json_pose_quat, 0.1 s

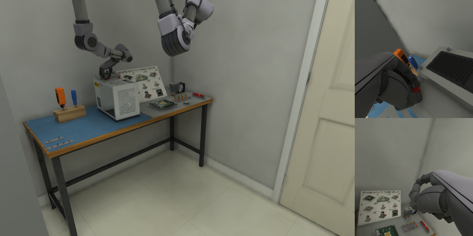R 418 -141 1331, 13 60 -79, 75 46 47, 0, tips 33 78 95, 26 110 121, 5 40 64, -11 38 58, -27 36 55. L 302 412 1024, 5 17 -98, 76 -64 -7, 8, tips 15 -35 124, 22 -60 126, 5 -56 126, -11 -40 66, -27 -38 59. Base. Camera -707 -829 1353, 78 50 -38, 54 -84 1
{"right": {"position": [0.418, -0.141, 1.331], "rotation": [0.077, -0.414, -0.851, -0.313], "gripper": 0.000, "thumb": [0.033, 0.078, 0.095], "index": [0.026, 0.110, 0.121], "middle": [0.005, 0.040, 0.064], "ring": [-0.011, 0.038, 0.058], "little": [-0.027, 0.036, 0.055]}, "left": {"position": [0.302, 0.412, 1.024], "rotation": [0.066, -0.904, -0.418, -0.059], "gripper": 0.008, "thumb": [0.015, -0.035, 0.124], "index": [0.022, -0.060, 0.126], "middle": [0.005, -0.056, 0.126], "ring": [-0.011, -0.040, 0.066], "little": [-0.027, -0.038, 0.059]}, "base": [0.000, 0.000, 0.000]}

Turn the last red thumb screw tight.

{"right": {"little": [-0.027, 0.035, 0.055]}, "left": {"position": [0.302, 0.411, 1.024], "gripper": 0.000, "thumb": [0.016, -0.046, 0.121], "index": [0.021, -0.053, 0.124], "middle": [0.005, -0.054, 0.124], "ring": [-0.011, -0.040, 0.063], "little": [-0.027, -0.038, 0.057]}}
